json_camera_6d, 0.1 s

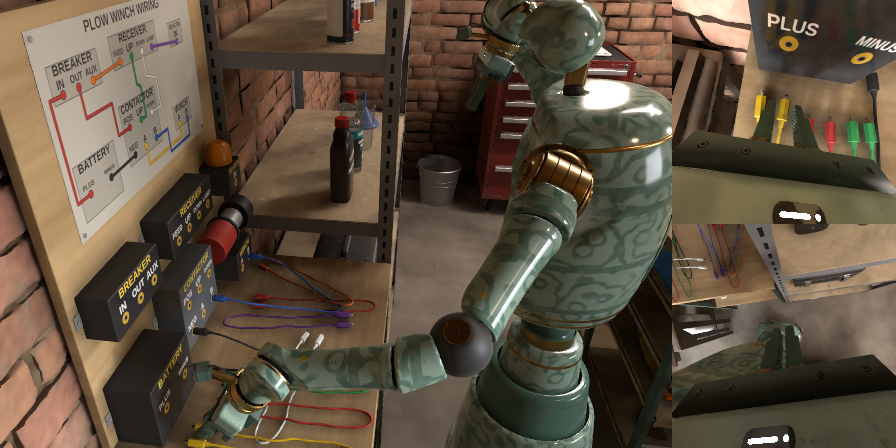R 312 -275 1226, -34 80 49, 6 -50 86, 6. L -228 354 942, -63 59 50, 22 -48 85, 23. Base. Camera 794, 0 -87 -50
{"right": {"position": [0.312, -0.275, 1.226], "rotation": [-0.939, -0.324, -0.120, 0.061, -0.499, 0.864], "gripper": 0.006}, "left": {"position": [-0.228, 0.354, 0.942], "rotation": [-0.746, -0.644, -0.170, 0.224, -0.483, 0.846], "gripper": 0.023}, "base": [0.000, 0.000, 0.000]}

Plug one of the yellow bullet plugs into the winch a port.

{"right": {"position": [0.312, -0.275, 1.226], "rotation": [-0.939, -0.323, -0.120, 0.061, -0.499, 0.865], "gripper": 0.008}, "left": {"position": [-0.229, 0.356, 0.943], "rotation": [-0.746, -0.643, -0.171, 0.223, -0.484, 0.846], "gripper": 0.023}, "base": [0.000, 0.000, 0.000]}
